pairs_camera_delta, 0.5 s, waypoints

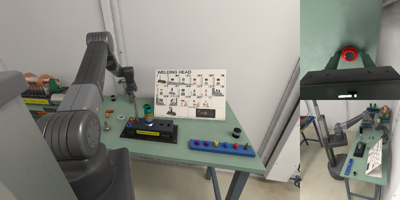R -138 -3 1079, 6 88 47, 21 -47 86, 58. Base. Camera 504, -6 -88 -46

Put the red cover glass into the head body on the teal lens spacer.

position x=+0 y=+0 z=+0 grip=-23 | base forward=+0 left=+0 turn_left=+0.0
